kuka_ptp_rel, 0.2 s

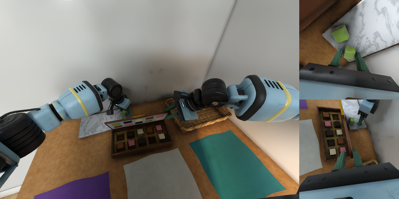R joints 112 53 -90 119 -99 49 -36, 502 -119 149, 30 55 -78, 90 10 42, 22. L joints 101 19 -82 68 71 -75 15, 640 94 35, 18 -12 -98, 57 82 0, 40. Torso joints 397. Base. Head -6 43. Camera 200 -8 526, 73 -7 -68, -10 -99 0

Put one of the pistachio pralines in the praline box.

L: PTP_REL {A1 -0.01, A2 -0.05, A3 0.01, A4 -0.03, A5 -0.02, A6 -0.01, A7 0.01}
L: GRIP(37.0)
